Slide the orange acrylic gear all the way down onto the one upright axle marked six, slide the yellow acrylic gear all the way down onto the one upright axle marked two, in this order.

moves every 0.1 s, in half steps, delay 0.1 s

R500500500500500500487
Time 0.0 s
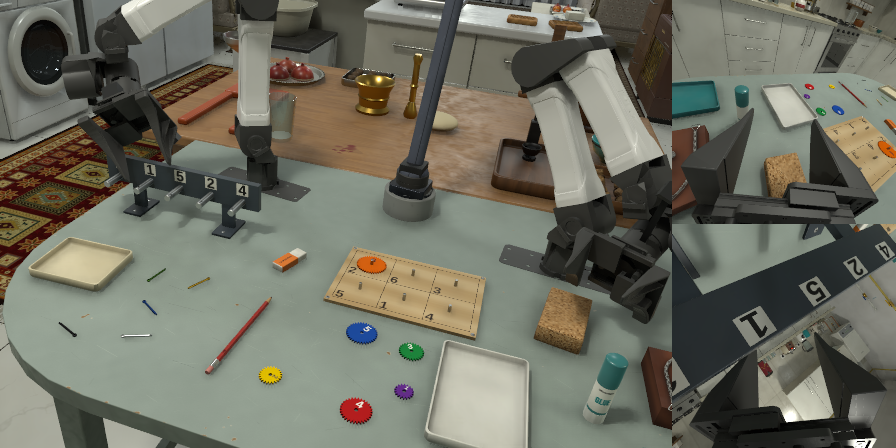C530 R428607472530546417590457508075 L591605404431530434431497572075

R497488499498500505500
R495470498495500516500
R495440498493498533500
R499414498491496550500
R522408495492484561500
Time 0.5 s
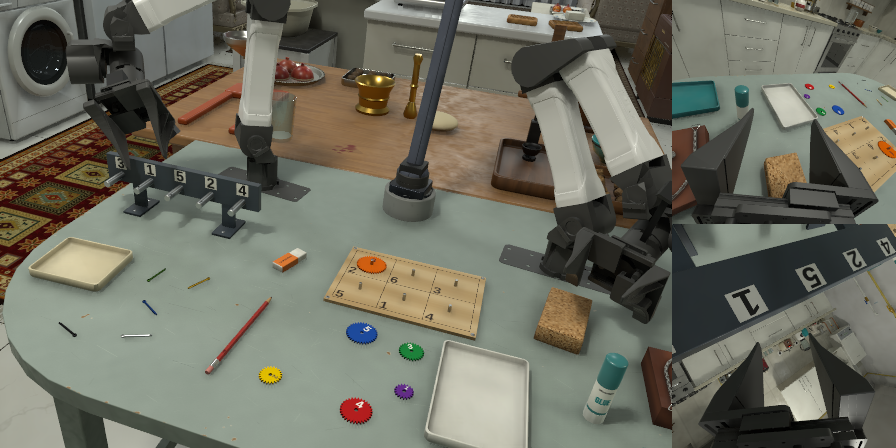C530 R428598471522548415596475511062 L591605404431530434431497572075

R557420492499470564500
R587454489507456558500
R606490490512448543500
R614512483517440534500
R616518479517434534500
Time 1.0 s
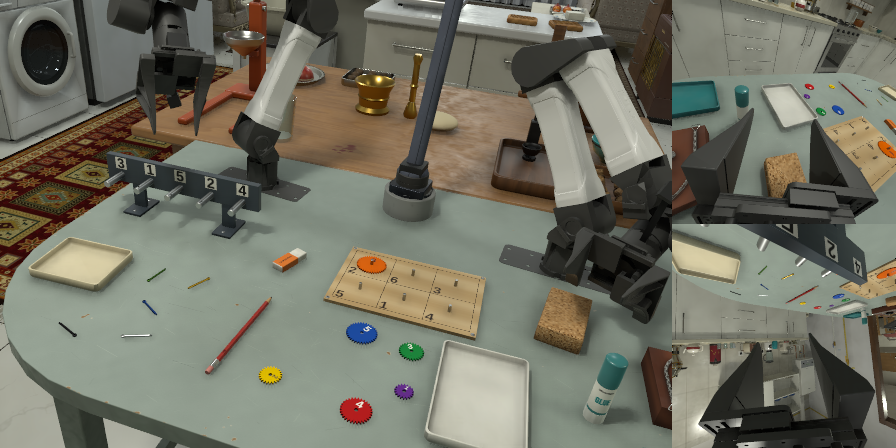C530 R448589467530561427587514547062 L591605403431530434431497572075

R616520478517428532500
R616526475519424531500
R614526474517424532500
R611524473515424535500
R608520473509426536500
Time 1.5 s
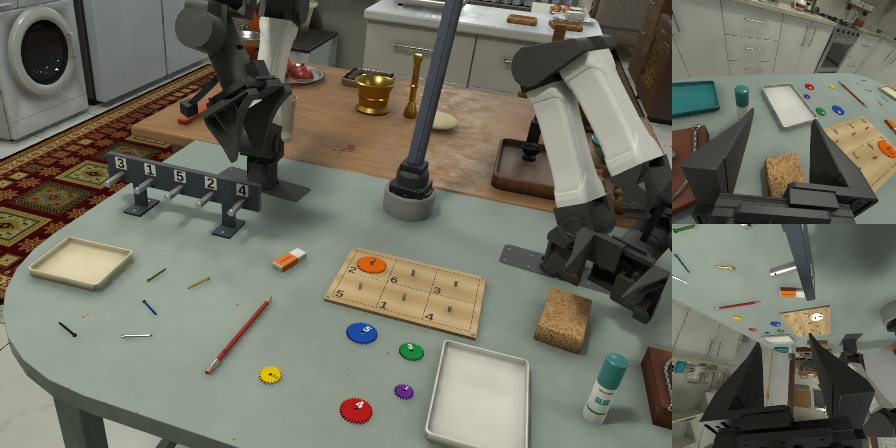C530 R477595462548580464537518591062 L591605404431530434431497572075

R609518470504428537500
R610516472501434536500
R614516472498436538500
R617518472495440537500
R614520472492444536500
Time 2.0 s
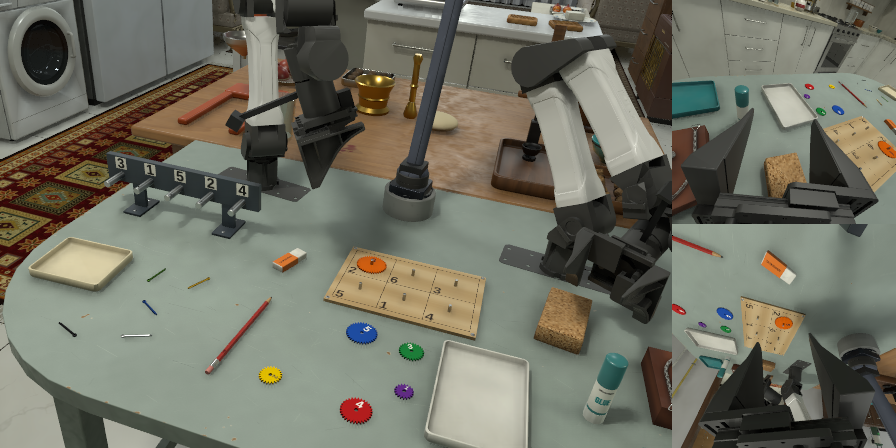C530 R505600455533594490477518596062 L591605404431530434431497572075

R603530476493450538500
R590546480496454539500
R568560488500464537500
R544564492504474532500
R522554495505484527500
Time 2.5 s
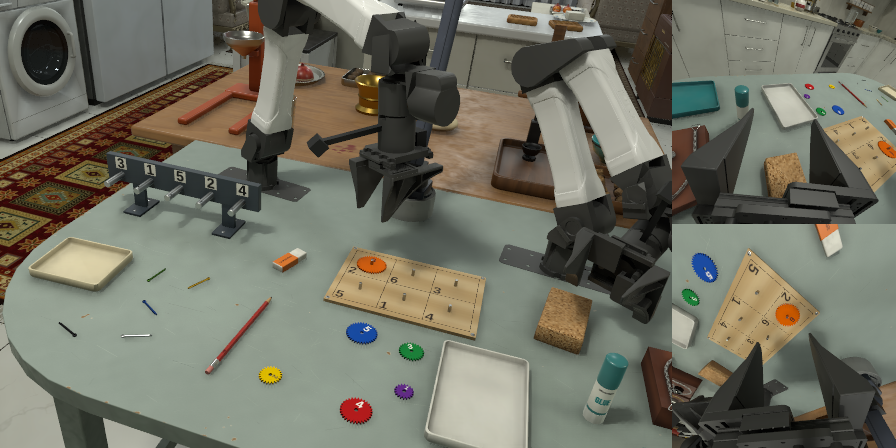C530 R524612451508600495444508582062 L591605403431530434431497572075

R509540495505490518500
R503524496
hold
R504506498
R504506498502498504500
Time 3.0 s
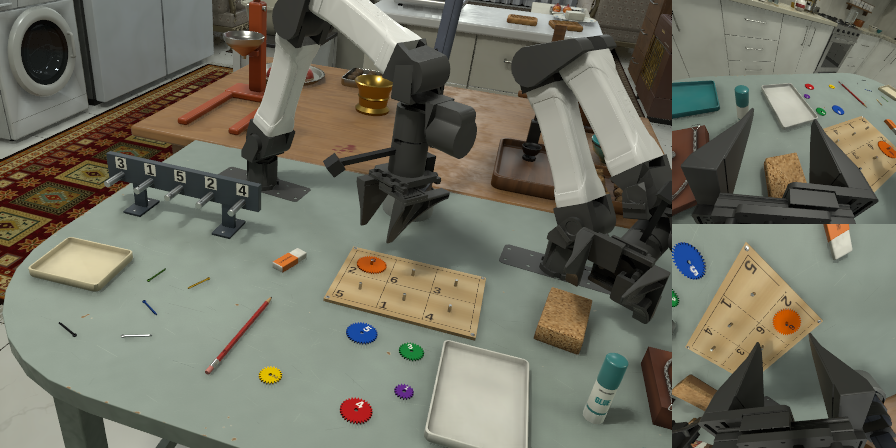C530 R525617450501600498441502581062 L591605404431530435431497572075

hold
hold
hold
R500518500502498499500
R497536504504500500500
R498560508507500501500
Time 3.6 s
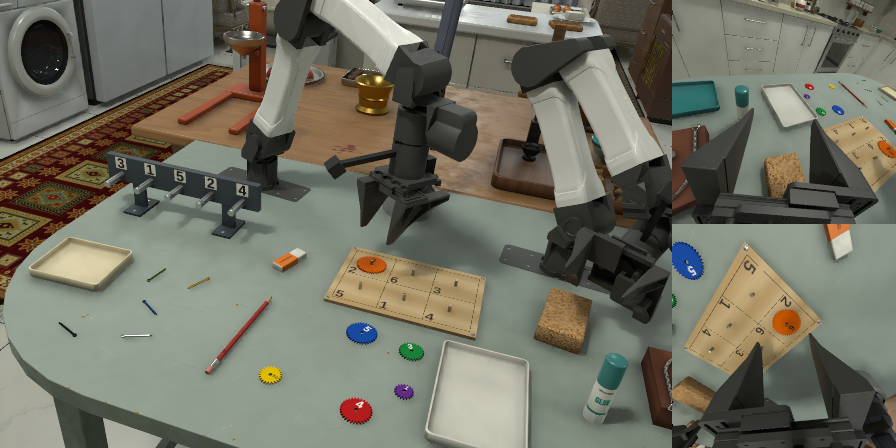C530 R525618450501600499441501581062 L591605403431530434431497572075

R497570506509500500500
R496570505
R497560504506500499500
R497546504
R496534502
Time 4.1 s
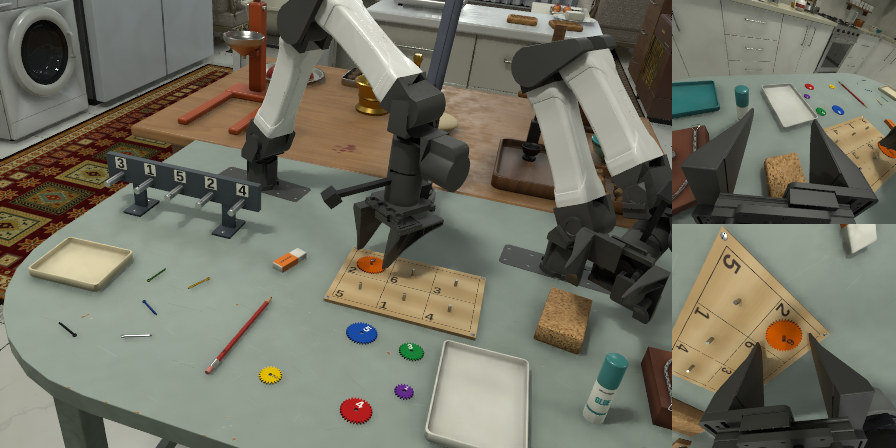C530 R525631451502600503441499581062 L591605404431530434431497572075

R496524502
hold
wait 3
R496516502504498500479
hold
hold
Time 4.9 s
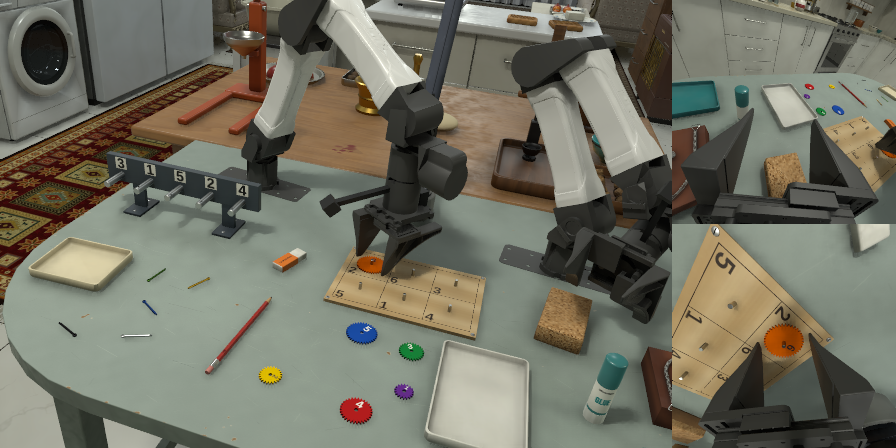C530 R524633451502600503441499581049 L591604404431530434431497572075

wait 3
R498492501502500499490
R501468497501500497500
R503450496
R511442496498498496500
R533450493499494498500
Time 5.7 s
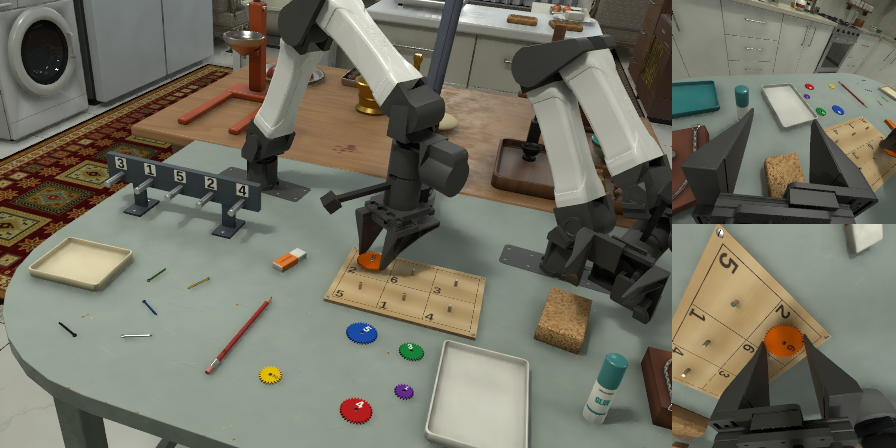C530 R524629451501600504441497580049 L591605404431530434431497572075

R557462487502490499500
R577482483503488501500
R579506482503488501500
R563528486503490501500
R544538489502492499500
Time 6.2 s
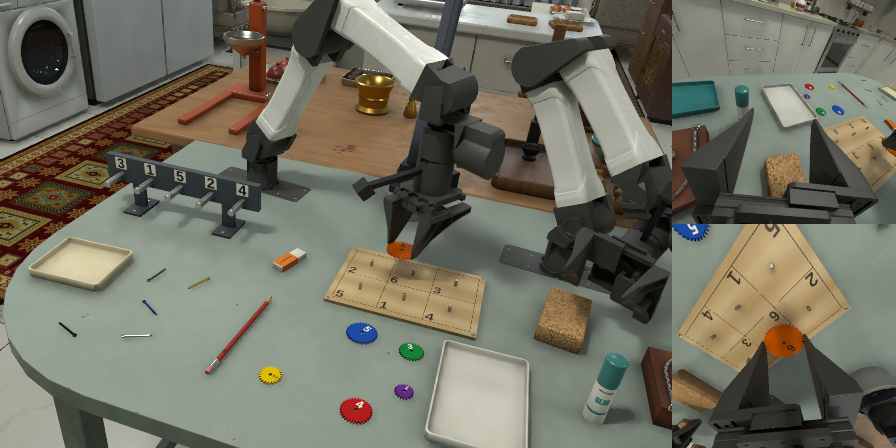C530 R539623446502600503435499576049 L591604403431530434431497572075

R522538499503494501500
R509532504
R506522506503496501500
hold
hold
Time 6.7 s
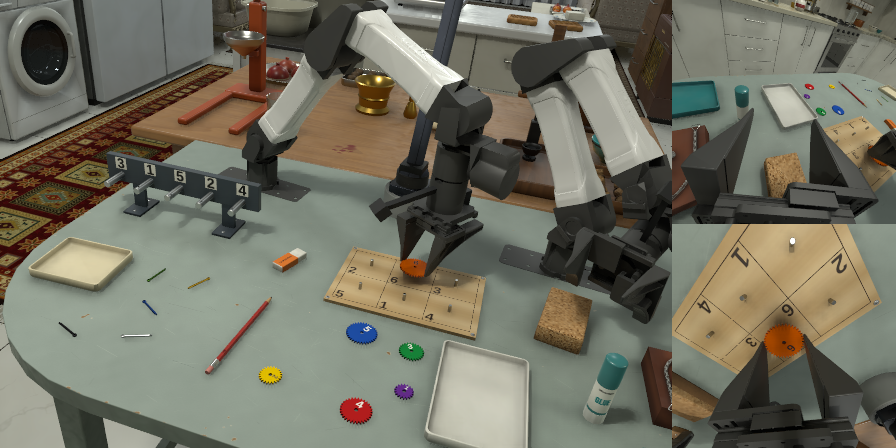C530 R542628445501600503433499575049 L591605404431530434431497572075

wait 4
R502510508504504500500
R503508510504508500500
R503508510504508500500
R501510506
R501516506505502502500
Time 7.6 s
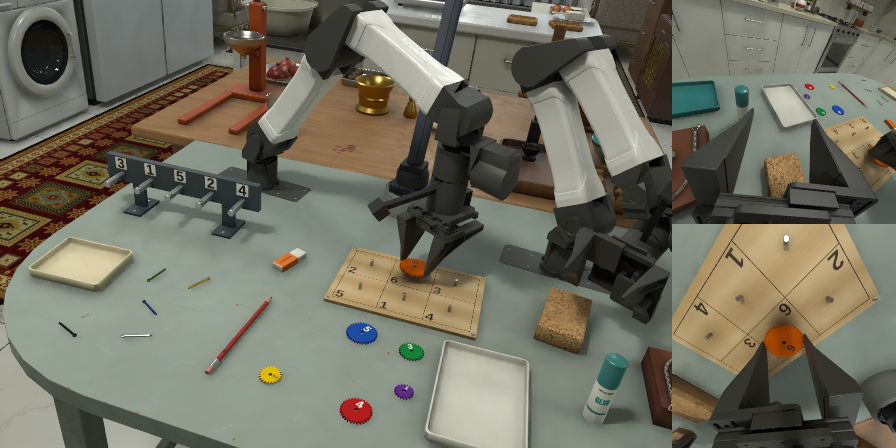C530 R541628446502600504437498577049 L591605404431530435431497572075

R499522507506500503500
R500526509507500505500
R500526509
R494528501502500508500
R489526497500500512500
R482526492498500513500
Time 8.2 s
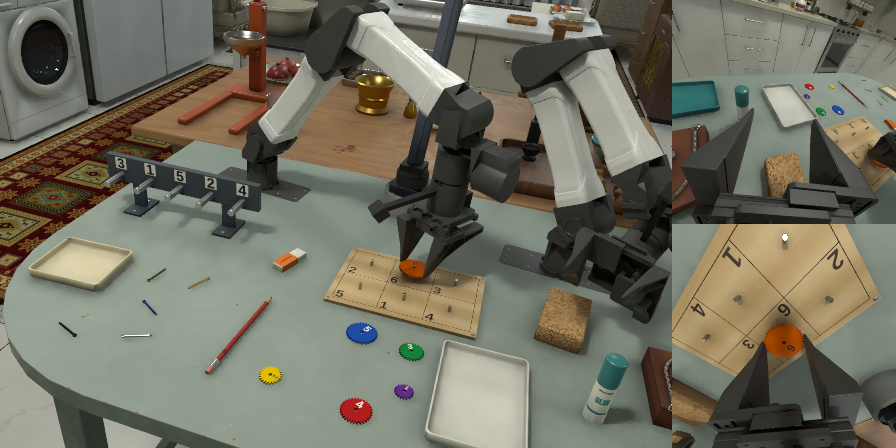C530 R541629446500600504436497577049 L591604404431530434431497572075

R482524492496500514500
R492512498495500503500
R499506498494502494500
R503500501495502491500
R502492499
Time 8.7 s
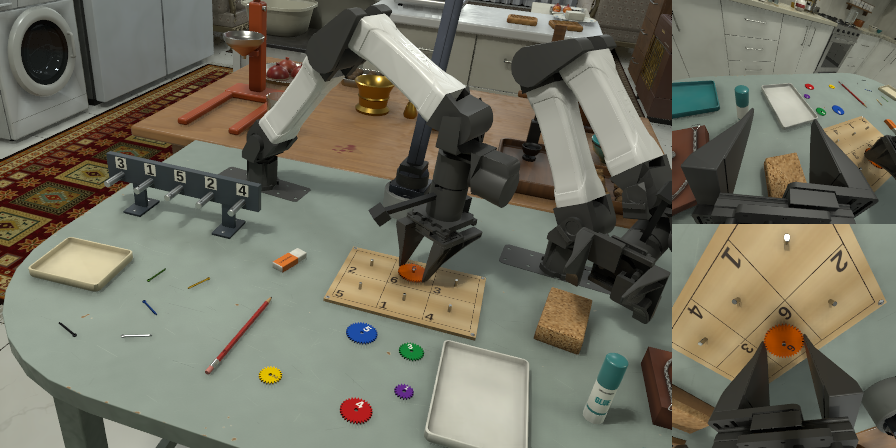C530 R541632445500600502436499577049 L591604403431530434431497572075

R502494499
R499496498
R500494500499500498500
R500494500502500499500
hold
hold
R502494499501502497500
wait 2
R500494500502500499519
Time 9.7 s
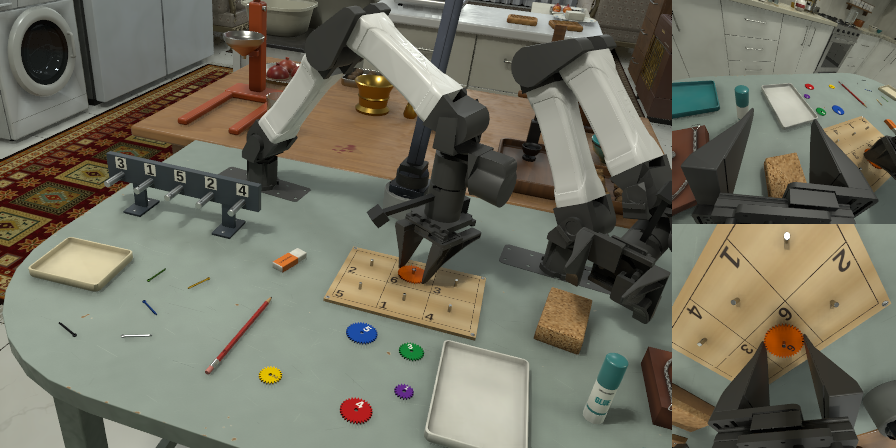C530 R541632445501600501436500577049 L591605404431530434431497572075

hold
hold
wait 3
R504476500500502496500
R504456498497504495500
R497432490498516492500
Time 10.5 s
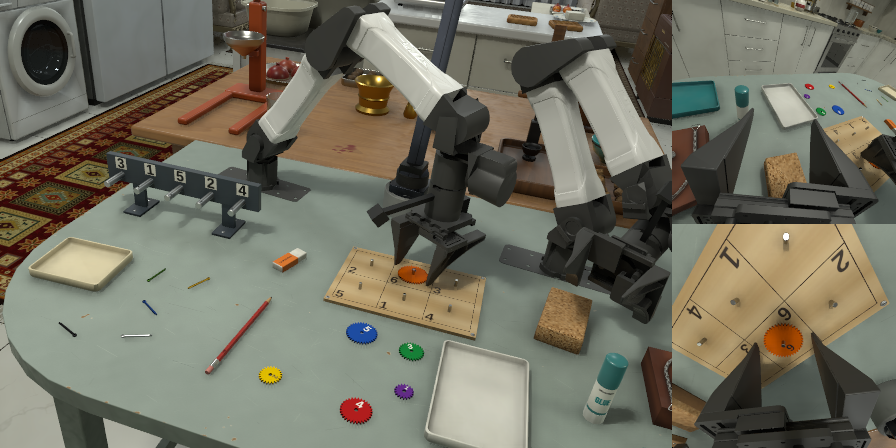C530 R541630446501600502436499577068 L591605404431530434431497572075

R488418479498530488500
R478428455494542481500
R465452437492550477500
R451484431496554480500
R444502431498554480500
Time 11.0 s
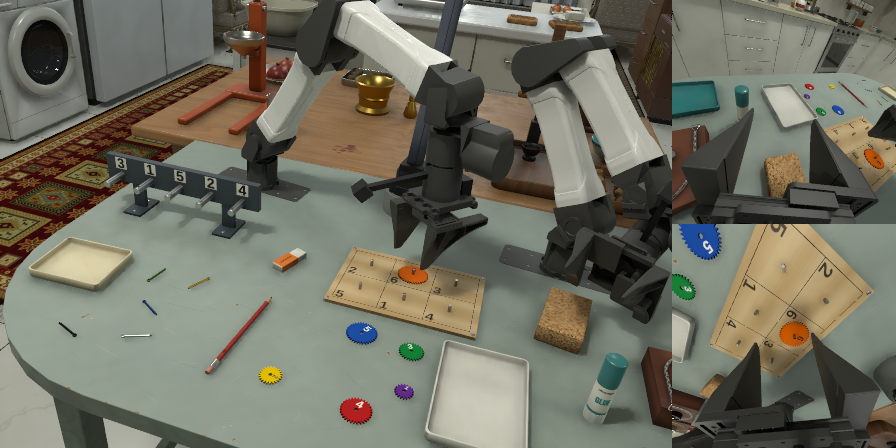C530 R535620437510599498462506592068 L591605403431530434431497572075

R443504429498554480500
R440502428498554480500
R438500429500554479500
R441500425500552479500
R442504423498552480500
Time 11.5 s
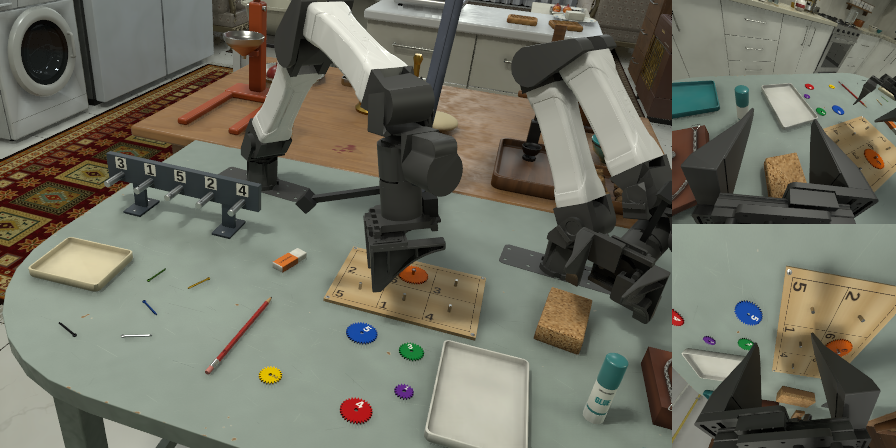C530 R519620421522597489507510599068 L591604404431530434431497572075

R442506423498552480500
R440506424497550479500
R440504424497550479500
R442504423497550479500
R444504423497550479500
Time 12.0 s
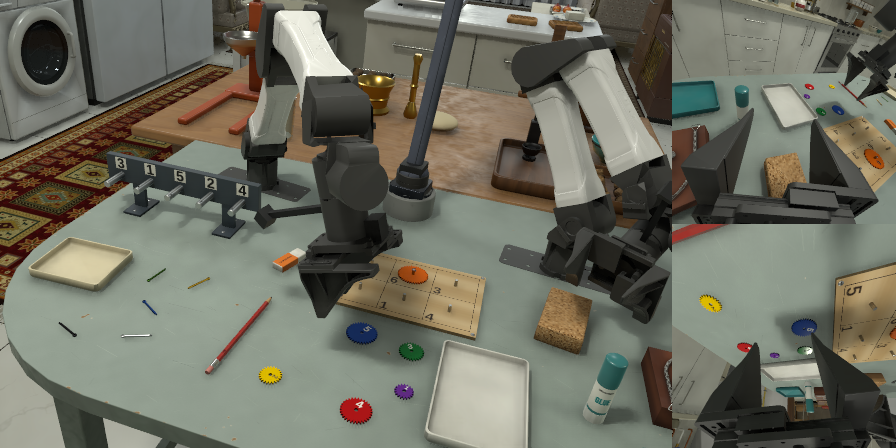C530 R504620403529592476549507587068 L591604403431530434431497572075

R444508428497546479500
R444512431497544479500
R451522436498536483500
R461528446499526487500
R476536468501516490500
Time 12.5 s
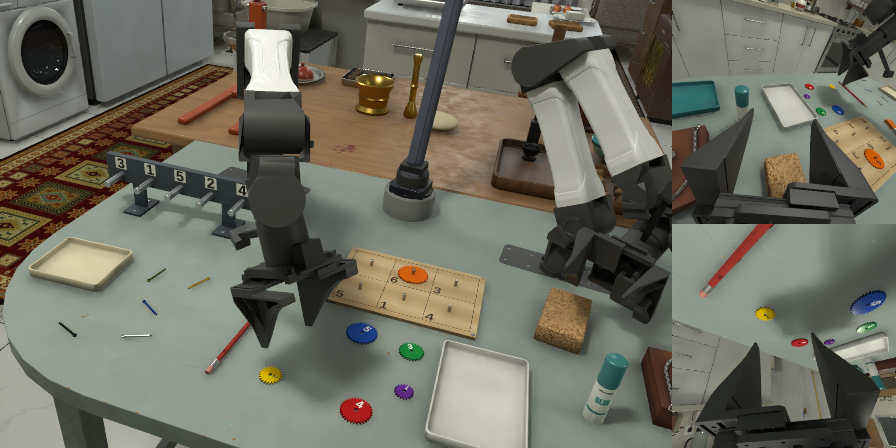C530 R491622388532587463576500565068 L591605404431530434431497572075

R486536487503508494500
R494528497
hold
hold
hold
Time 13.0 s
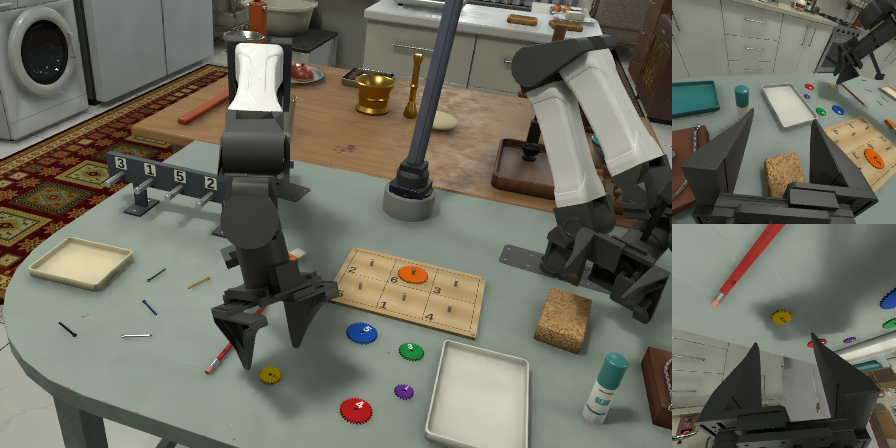C530 R489626385532586461579498561068 L591604403431530434431497572075

hold
R497528504505502497474
R497538506
R497550506
R498554508506502499500
R499542503
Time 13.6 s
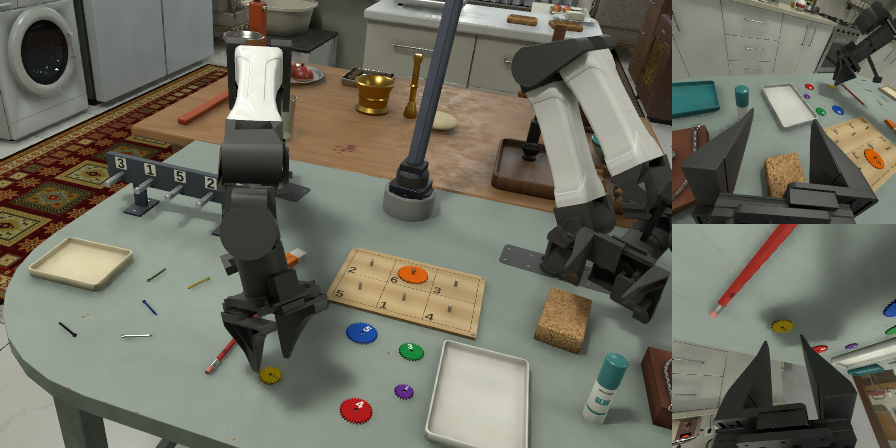C530 R489631386532587463579497561042 L591605404431530434431497572075

R499530498
R497524499
hold
hold
hold
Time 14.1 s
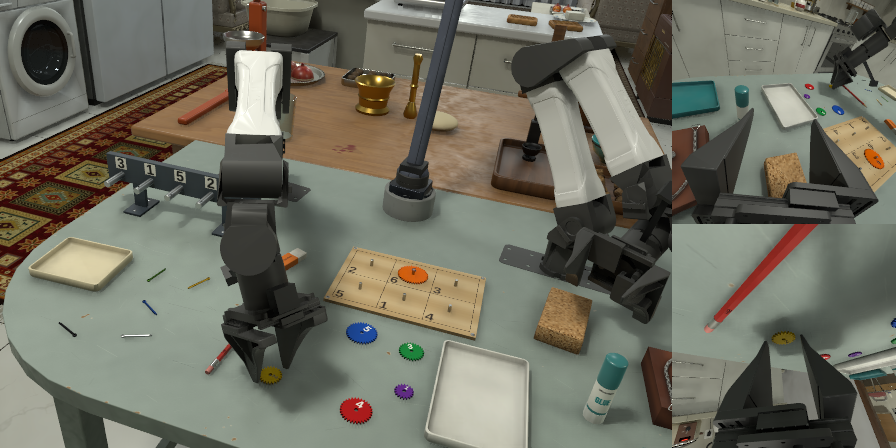C530 R489633386532587462579497561042 L591605404431530434431497572075

hold
R498522505505502497479
hold
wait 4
R498486501502502499490
R498452501497502499500
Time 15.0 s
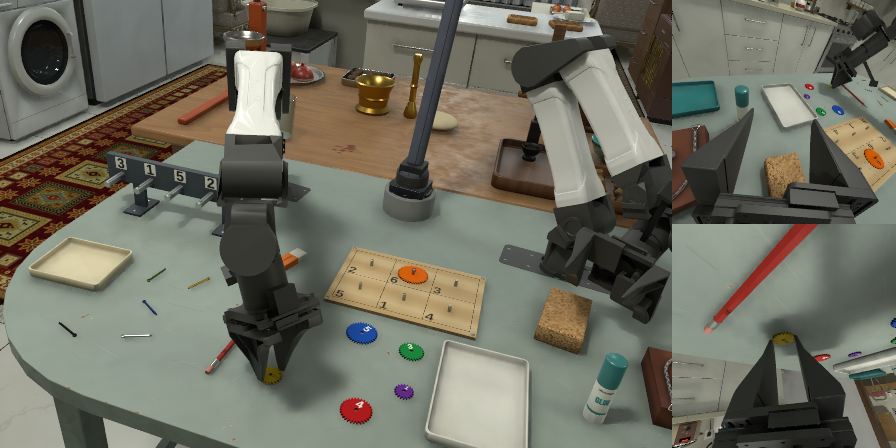C530 R489633386532587462579497561028 L591605404431530434431497572075

R508428511498502501500
R520416528496500502500
R537424551495500503500
R552446574
R561472594
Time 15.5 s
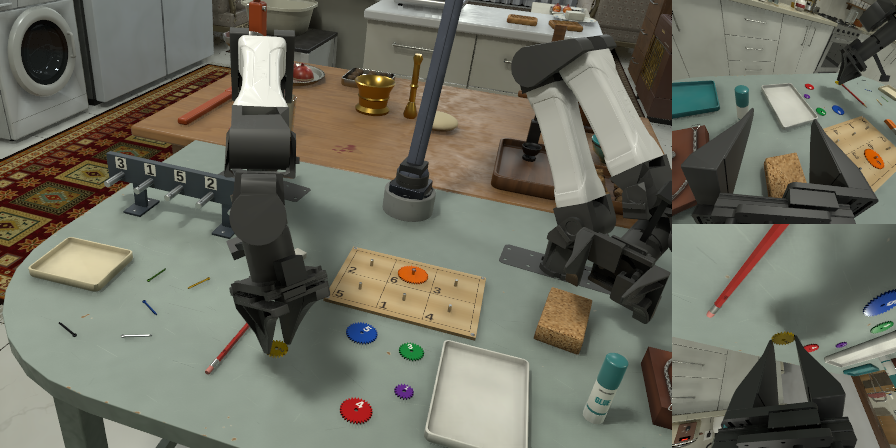C530 R493623393531588463579497561028 L591604404431530434431497572075

R558486603498502501500
R554496607
R551500606
R552498604
R553492601
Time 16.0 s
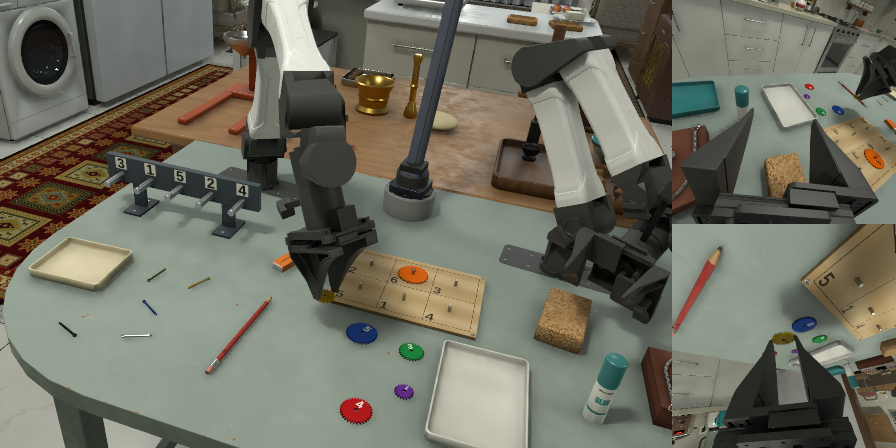C530 R508621418531588464579497561028 L591605403431530434431497572075

R549490598
R548490599
R545492594496504500500
R543496586
R534510566
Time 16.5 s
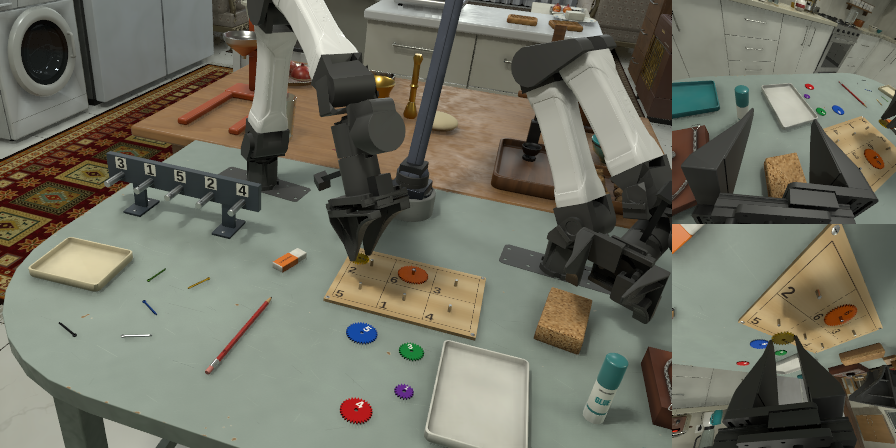C530 R521620442531588463579498561028 L591604403431530434431497572075

R520524541
R509534525501502502500
R503532514
R503522505501502502500
hold
